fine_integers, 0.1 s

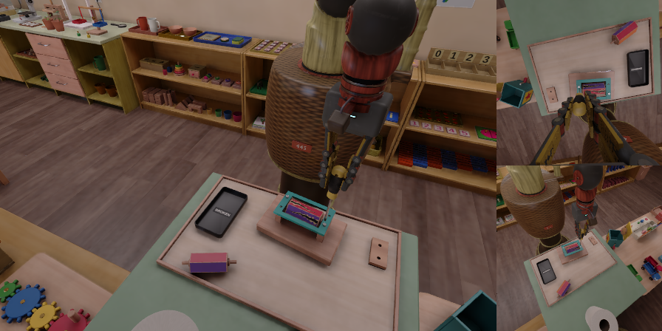R 423 138 943, 0 1 -100, -10 -100 0, 24. Camera 853 170 1312, -67 -36 -65, -47 88 0
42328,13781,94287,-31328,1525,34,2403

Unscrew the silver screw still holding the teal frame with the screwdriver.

42078,13043,94625,-30526,7294,37,1524
